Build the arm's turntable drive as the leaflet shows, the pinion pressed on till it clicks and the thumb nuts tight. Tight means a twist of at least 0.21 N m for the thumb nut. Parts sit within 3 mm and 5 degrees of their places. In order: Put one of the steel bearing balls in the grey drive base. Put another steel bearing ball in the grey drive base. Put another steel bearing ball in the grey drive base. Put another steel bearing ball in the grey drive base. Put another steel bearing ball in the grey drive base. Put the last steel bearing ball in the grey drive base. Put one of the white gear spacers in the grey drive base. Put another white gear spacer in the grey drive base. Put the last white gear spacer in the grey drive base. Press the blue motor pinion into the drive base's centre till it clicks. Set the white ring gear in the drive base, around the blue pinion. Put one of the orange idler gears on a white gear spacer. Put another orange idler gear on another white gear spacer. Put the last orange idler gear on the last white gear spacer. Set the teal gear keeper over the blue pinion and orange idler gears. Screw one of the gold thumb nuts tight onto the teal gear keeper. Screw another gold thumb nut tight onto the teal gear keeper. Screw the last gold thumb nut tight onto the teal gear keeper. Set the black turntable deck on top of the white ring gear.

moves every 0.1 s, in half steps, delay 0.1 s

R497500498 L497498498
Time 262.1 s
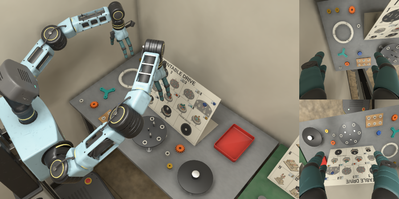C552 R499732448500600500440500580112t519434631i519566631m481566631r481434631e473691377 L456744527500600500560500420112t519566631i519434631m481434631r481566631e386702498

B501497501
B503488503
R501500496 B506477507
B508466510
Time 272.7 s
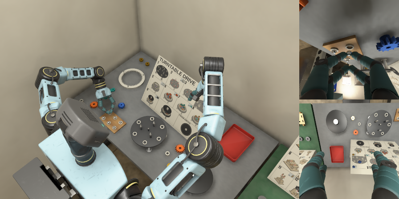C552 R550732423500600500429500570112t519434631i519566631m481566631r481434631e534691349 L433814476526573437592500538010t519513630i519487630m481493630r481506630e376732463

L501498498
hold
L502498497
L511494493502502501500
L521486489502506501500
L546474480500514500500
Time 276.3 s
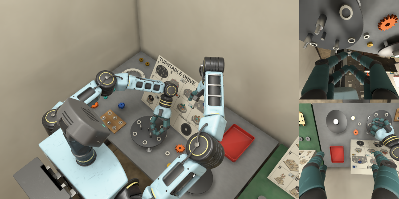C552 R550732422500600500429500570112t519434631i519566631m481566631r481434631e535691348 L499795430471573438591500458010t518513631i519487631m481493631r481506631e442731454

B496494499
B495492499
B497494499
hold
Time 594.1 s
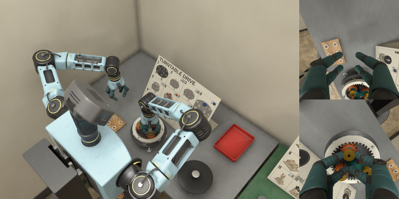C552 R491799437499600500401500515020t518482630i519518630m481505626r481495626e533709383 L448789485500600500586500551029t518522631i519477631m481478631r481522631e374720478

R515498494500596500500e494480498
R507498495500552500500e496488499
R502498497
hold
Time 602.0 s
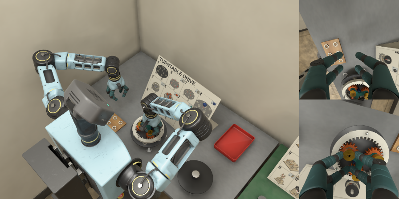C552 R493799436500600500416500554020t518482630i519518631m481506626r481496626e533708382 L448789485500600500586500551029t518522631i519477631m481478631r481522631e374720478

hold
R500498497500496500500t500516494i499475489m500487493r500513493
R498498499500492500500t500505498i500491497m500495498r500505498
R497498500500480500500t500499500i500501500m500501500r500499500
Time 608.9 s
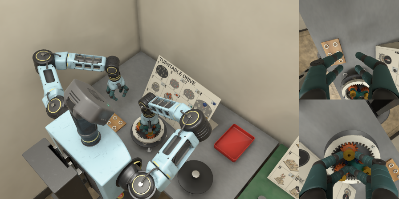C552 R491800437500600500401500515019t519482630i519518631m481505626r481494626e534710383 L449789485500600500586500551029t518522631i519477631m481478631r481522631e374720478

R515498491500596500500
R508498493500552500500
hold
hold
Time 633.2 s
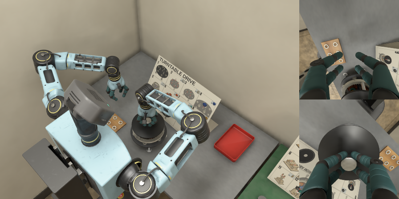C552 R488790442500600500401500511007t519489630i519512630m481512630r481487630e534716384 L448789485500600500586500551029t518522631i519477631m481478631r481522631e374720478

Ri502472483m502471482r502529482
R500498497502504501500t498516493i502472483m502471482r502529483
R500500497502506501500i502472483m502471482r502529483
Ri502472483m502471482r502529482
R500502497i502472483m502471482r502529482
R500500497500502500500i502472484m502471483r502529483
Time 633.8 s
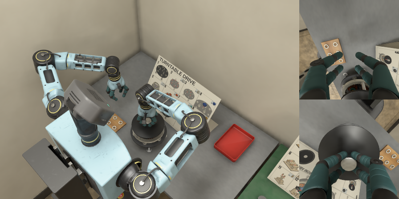C552 R488791442500600500401500513007t519488630i519512630m481512630r481487630e534716384 L448789485500600500586500551029t518522631i519477631m481478631r481522631e374720478

Ri502472484m502471483r502529483
Ri502473484m502471483r502529483
Ri502473484m502471483r502528483
Ri502473484m502472483r502528483
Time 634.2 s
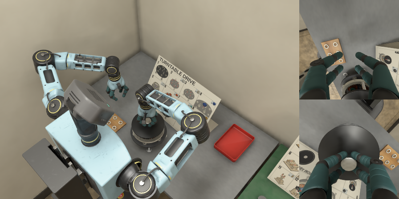C552 R488791442500600500401500514007t519488630i519512630m481512630r481487630e534716384 L448789485500600500586500551029t518522631i519477631m481478631r481522631e374720478

Ri502473484m502472483r502528483
R500500497t499508497i501485493m501485493r501515493
Rt500499500i500499500m500499500r500500501
Rt500498500i500502500m500502500r500498500
Rt500496500i500504500m500504500r500496500
Rt499492500i500509500m500508500r500492500
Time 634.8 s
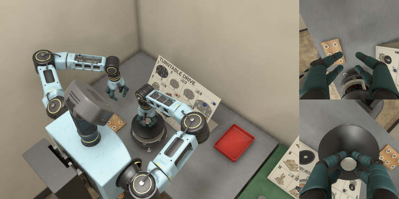C552 R488791442500600500401500514011t520486630i519513631m481514631r481485631e534716384 L448789485500600500586500551029t518522631i519477631m481478631r481522631e374720478

Rt499490500i500510500m500510500r500491500
Rr500492500
Rt500497500i500503500m500503500r500498500
hold
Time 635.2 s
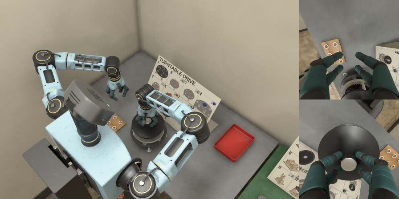C552 R488791442500600500401500514030t519477630i519523631m481523631r481476631e534716384 L448789485500600500586500551029t518522631i519477631m481478631r481522631e374720478

R500494497t500501501
R500488497
R500480497
R502470494
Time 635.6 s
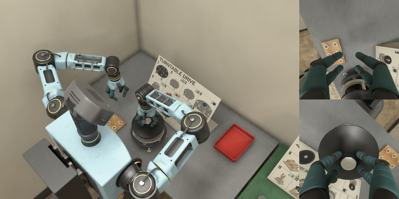C552 R488790442500600500401500514030t519477631i519523631m481523631r481476631e534716384 L448789485500600500586500551029t518522631i519477631m481478631r481522631e374720478

R506458489
R514454476
R526458457
R542466434
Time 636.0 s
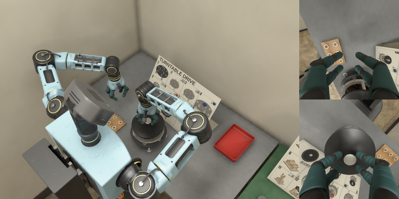C552 R489783440500600500401500514030t519477631i519523631m481523631r481476631e535713382 L448789485500600500586500551029t518522631i519477631m481478631r481522631e374720478

R555470414
R564472403
R566472397
R565472398
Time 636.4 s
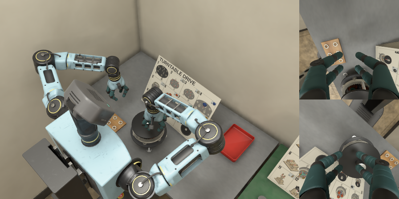C552 R498778426500600501401500514030t519477631i519523631m481523631r481476631e544709370 L449789485500600500586500551029t518522631i519477631m481478631r481522631e374720478

R561474406
R551478418
R543482432
R532486449
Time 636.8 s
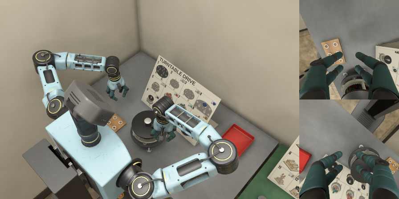C552 R507774411500600501401499514030t519477631i519523631m481523631r481476631e552708351 L448789485500600500586500551029t518522631i519477631m481478631r481522631e373720478

R524490463
R513494477
hold
R502498494
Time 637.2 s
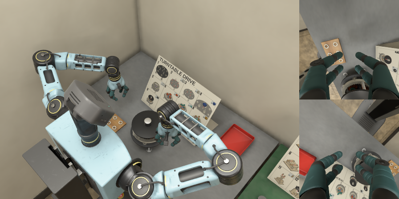C552 R511772405500600500401500514030t519477631i519523631m481523631r481476631e554708342 L449789485500600500586500551029t518522631i519477631m481478631r481522631e374720478

hold
hold
hold
hold
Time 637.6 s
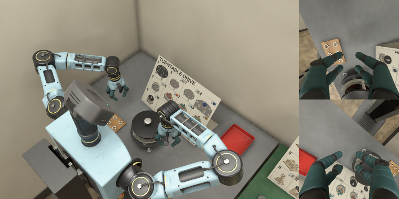C552 R511772405500600500401500514030t519477631i519523631m481523631r481476631e554708342 L449789485500600500586500551029t518522631i519477631m481478631r481522631e374720478

hold
hold
hold
hold
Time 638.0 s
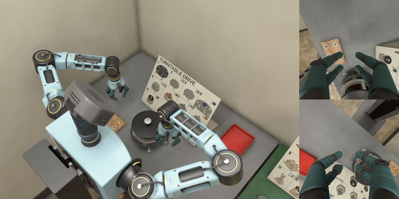C552 R511772405500600500401500514030t519477631i519523631m481523631r481476631e554708342 L449789485500600500586500551029t518522631i519477631m481478631r481522631e374720478

done
